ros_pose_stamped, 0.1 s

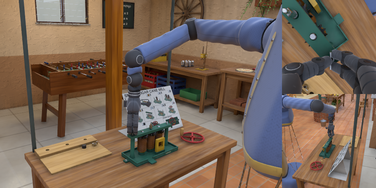R 670 -289 167, 1 -1 -100, -33 95 -1, 0, tips 0 -5 172, 15 13 178, -15 14 178. Base. Camera 220 802 685, 34 -90 -27, -93 -36 3
pose: {position: {x: 0.6700, y: -0.2893, z: 0.1675}, orientation: {x: -0.165, y: 0.986, z: -0.005, w: 0.005}}
gripper: {position: 0.0000}
thumb: {thumb_x: 0.0000, thumb_y: -0.0052, thumb_z: 0.1719}
index: {index_x: 0.0152, index_y: 0.0130, index_z: 0.1777}
middle: {middle_x: -0.0152, middle_y: 0.0142, middle_z: 0.1778}
base: {forward: 0.0000, left: 0.0000, turn_left: 0.000}

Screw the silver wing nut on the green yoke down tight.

pose: {position: {x: 0.6687, y: -0.2882, z: 0.1659}, orientation: {x: -0.060, y: 0.998, z: 0.001, w: 0.002}}
thumb: {thumb_x: 0.0000, thumb_y: 0.0143, thumb_z: 0.1608}
index: {index_x: 0.0152, index_y: -0.0089, index_z: 0.1667}
middle: {middle_x: -0.0152, middle_y: -0.0089, middle_z: 0.1665}
